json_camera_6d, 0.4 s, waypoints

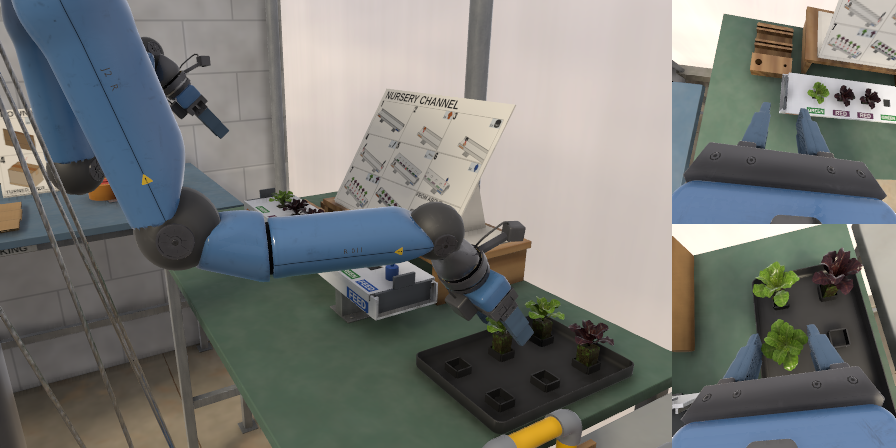R 255 150 811, 57 63 53, 47 28 -84, 63. L -275 -222 1262, 60 63 49, 40 29 -87, 38. Base. Camera 1321, -2 -95 -33
{"right": {"position": [0.255, 0.150, 0.811], "rotation": [0.676, -0.724, 0.138, 0.467, 0.277, -0.840], "gripper": 0.063}, "left": {"position": [-0.275, -0.222, 1.262], "rotation": [0.691, -0.718, 0.084, 0.403, 0.285, -0.870], "gripper": 0.038}, "base": [0.000, 0.000, 0.000]}

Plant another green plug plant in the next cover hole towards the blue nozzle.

{"right": {"position": [0.251, 0.105, 0.807], "rotation": [0.662, -0.732, 0.162, 0.501, 0.271, -0.822], "gripper": 0.060}, "left": {"position": [-0.275, -0.222, 1.262], "rotation": [0.691, -0.718, 0.085, 0.403, 0.285, -0.870], "gripper": 0.038}, "base": [0.000, 0.000, 0.000]}
